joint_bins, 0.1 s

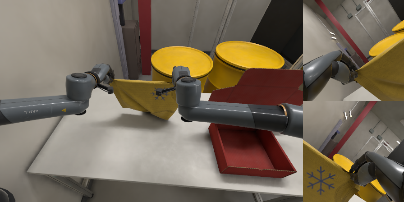R joints 68 54 -81 117 6 -72 97, 633 -42 287, 51 2 -86, 86 3 51, 0, tips 16 43 121, 24 58 125, 6 58 125, -13 52 121. L joints 49 90 -70 124 1 -45 101, 621 266 282, 50 1 -86, -86 -3 -50, 0, tips 20 -44 122, 25 -60 125, 6 -57 125, -13 -52 121. Torso joints 713. Base. Head 7 46. Camera 131 10 669, 69 8 -72, 12 -99 0

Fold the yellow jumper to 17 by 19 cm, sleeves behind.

125 129 125 133 126 125 131 0 128 128 128 128 128 128 128 128 128 128 128 128 124 131 127 132 125 128 132 0 128 128 128 128 128 128 128 128 128 128 128 128 128 128 128 128 128 128
